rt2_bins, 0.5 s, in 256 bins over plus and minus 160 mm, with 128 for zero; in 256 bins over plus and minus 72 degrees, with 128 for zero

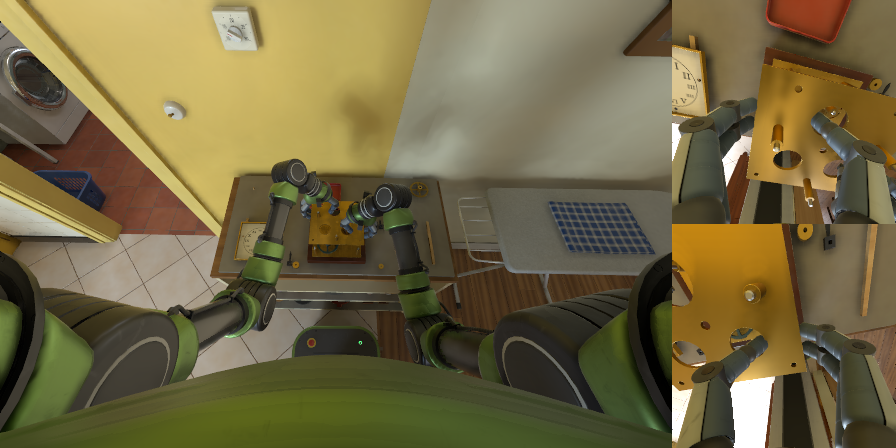R 467 -76 172, 0 0 -100, -15 -99 0, 33, tips 0 -26 145, 12 24 146, -12 26 147. L 541 57 173, 0 0 -100, 12 -99 0, 58, tips 0 38 146, 12 -36 147, -12 -39 147. Base. Head 0 63. Camera 98 0 953, 45 0 -89, 0 -100 0

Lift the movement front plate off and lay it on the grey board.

0 127 117 129 128 128 127 217 128 128 128 128 128 128 128 128 128 127 116 129 128 128 127 168 128 128 128 128 128 128 128 128 128 128 128 128 128 128
